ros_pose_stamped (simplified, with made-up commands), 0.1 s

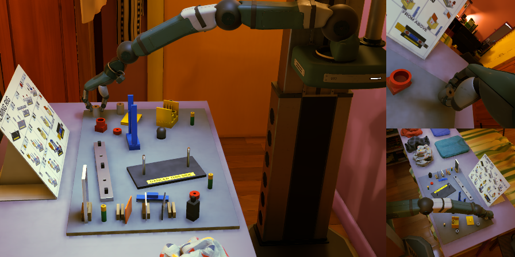R -98 -763 45, 0 0 -100, -22 -98 0, 19, tips 15 30 124, 21 64 125, 4 63 125. Base. Camera 1675 -648 885, -88 11 -46, 11 99 4
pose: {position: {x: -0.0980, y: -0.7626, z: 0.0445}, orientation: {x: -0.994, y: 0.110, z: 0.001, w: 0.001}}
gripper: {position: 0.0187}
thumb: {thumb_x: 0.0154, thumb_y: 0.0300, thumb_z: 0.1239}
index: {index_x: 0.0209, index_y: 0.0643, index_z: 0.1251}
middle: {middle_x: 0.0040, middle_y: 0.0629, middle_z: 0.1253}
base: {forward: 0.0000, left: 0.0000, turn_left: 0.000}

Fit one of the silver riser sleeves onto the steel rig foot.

pose: {position: {x: -0.0981, y: -0.7626, z: 0.0449}, orientation: {x: -0.994, y: 0.110, z: 0.001, w: 0.001}}
gripper: {position: 0.0040}
thumb: {thumb_x: 0.0161, thumb_y: 0.0414, thumb_z: 0.1206}
index: {index_x: 0.0204, index_y: 0.0567, index_z: 0.1230}
middle: {middle_x: 0.0042, middle_y: 0.0589, middle_z: 0.1239}
base: {forward: -0.0001, left: 0.0000, turn_left: 0.000}
